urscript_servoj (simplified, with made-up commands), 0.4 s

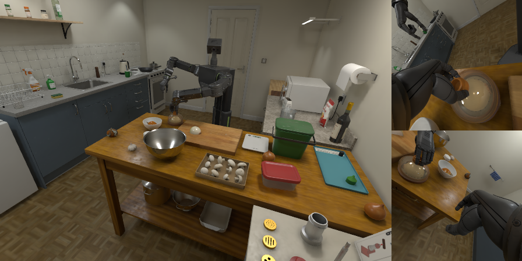R joints 117 61 -117 125 75 -49 41, 476 -171 194, 0 0 -100, 87 50 1, 26, tips 13 13 105, 12 65 105, 5 36 62, -9 34 55, -18 32 50. L joints 87 40 -101 83 127 -62 -74, 516 118 95, 0 -2 -100, 24 97 -2, 31, tips 19 -18 104, 18 -62 105, 2 -62 105, -11 -54 101, -24 -57 91. Torso joints 790. Base. Camera 1203 1442 693, -50 -74 -46, -84 55 3
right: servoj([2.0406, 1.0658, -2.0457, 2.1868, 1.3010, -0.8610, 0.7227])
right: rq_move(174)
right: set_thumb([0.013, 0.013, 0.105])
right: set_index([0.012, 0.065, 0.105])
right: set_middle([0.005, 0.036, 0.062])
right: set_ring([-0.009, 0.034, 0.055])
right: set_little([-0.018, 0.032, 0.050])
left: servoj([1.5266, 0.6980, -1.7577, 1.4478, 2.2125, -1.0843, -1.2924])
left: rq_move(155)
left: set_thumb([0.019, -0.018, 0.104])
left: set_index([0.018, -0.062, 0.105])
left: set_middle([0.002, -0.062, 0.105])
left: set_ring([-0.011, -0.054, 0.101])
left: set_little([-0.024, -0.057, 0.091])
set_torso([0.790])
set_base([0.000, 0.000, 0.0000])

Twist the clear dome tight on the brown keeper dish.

right: servoj([2.0409, 1.0644, -2.0453, 2.1859, 1.3018, -0.8615, 0.7229])
right: rq_move(175)
right: set_thumb([0.013, 0.012, 0.104])
right: set_middle([0.006, 0.036, 0.063])
right: set_little([-0.018, 0.033, 0.050])
left: servoj([1.5208, 0.6905, -1.7583, 1.4368, 2.2152, -1.0970, -1.3087])
left: rq_move(159)
left: set_thumb([0.021, -0.018, 0.104])
left: set_index([0.018, -0.064, 0.106])
left: set_middle([0.002, -0.063, 0.105])
left: set_little([-0.024, -0.058, 0.091])
set_base([0.000, 0.000, -0.0003])
